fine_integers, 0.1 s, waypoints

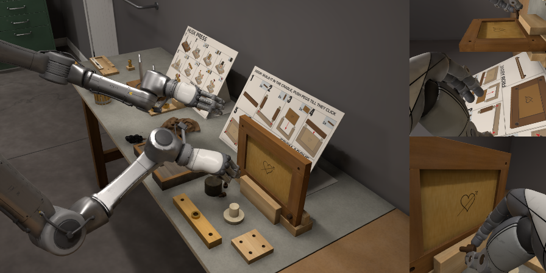R 733 -300 102, 63 -4 -78, 38 -86 35, 2, tips 16 38 134, 17 64 135, 7 49 68, -11 46 61. L 831 -44 174, 83 -30 -46, 12 92 -37, 54, tips 13 -16 134, 25 -85 135, 6 -86 135, -11 -87 131. Base. Camera 212 -1024 791, 43 73 -53, 86 -51 0
73349,-29986,10167,26797,7209,9240,231,1649,3790,13386,1740,6361,13507,737,4920,6761,-1069,4644,6053,83080,-4371,17394,-933,20844,-4790,5364,1292,-1603,13394,2496,-8550,13541,611,-8626,13550,-1092,-8678,13137,0,0,0

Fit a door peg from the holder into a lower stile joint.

73784,-28170,10323,27241,5512,10276,0,1743,4915,13059,1908,5250,13153,735,4919,6749,-1066,4607,6095,83077,-4417,17388,-932,20842,-4830,5375,1324,-1604,13398,2500,-8521,13539,610,-8614,13548,-1093,-8664,13135,4,-1,-3
